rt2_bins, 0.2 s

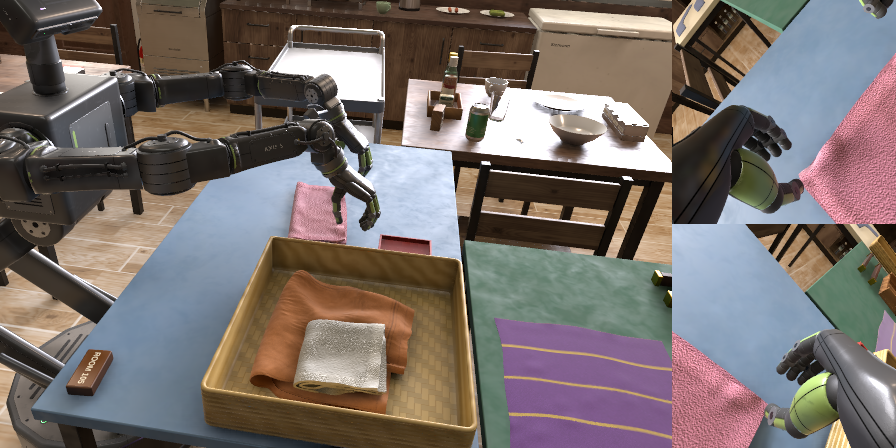R 668 15 58, -8 -2 -100, 97 22 -8, 37, tips 15 21 124, 21 72 125, 4 73 125, -12 73 122, -28 75 110. L 631 244 57, -9 3 -100, -97 22 9, 36, tips 15 -21 124, 21 -73 125, 4 -72 125, -12 -73 121, -27 -75 109. Base. Camera 741 -1005 667, -9 85 -52, 99 13 5

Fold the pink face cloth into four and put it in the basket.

0 127 130 145 127 124 143 145 128 127 128 128 129 128 128 129 128 128 130 128 128 129 128 126 132 147 126 124 130 151 127 129 128 128 128 128 128 127 128 128 128 128 128 128 128 128 128 128
